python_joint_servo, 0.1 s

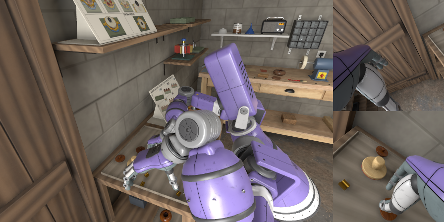R joints 128 27 -98 120 58 -96 109, 488 -36 926, 0 0 -100, 96 -28 0, 14, tips 15 27 125, 15 67 126, 7 44 74, -10 41 66. L joints 141 79 -50 114 97 -112 35, 370 350 1202, 0 0 -100, -100 0 0, 96, tips 15 12 123, 21 -106 124, 4 -106 125, -13 -107 122. Torso joints 360. Base. Camera 258 654 1592, 20 -85 -49, -98 -22 -2
right.servo_j([2.241, 0.468, -1.705, 2.100, 1.017, -1.673, 1.911])
right.gripper.move(0.014)
right.move_thumb(0.015, 0.027, 0.125)
right.move_index(0.015, 0.067, 0.126)
right.move_middle(0.007, 0.044, 0.074)
right.move_ring(-0.010, 0.041, 0.066)
left.servo_j([2.462, 1.384, -0.871, 1.998, 1.692, -1.961, 0.617])
left.gripper.move(0.096)
left.move_thumb(0.015, 0.012, 0.123)
left.move_index(0.021, -0.106, 0.124)
left.move_middle(0.004, -0.106, 0.125)
left.move_ring(-0.013, -0.107, 0.122)
torso.move(0.360)
base.move(0.000, 0.000, 0.000)

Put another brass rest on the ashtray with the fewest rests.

right.servo_j([2.206, 0.319, -1.692, 1.960, 0.990, -1.637, 1.858])
right.gripper.move(0.013)
right.move_thumb(0.015, 0.026, 0.125)
left.servo_j([2.461, 1.386, -0.871, 1.999, 1.693, -1.959, 0.617])
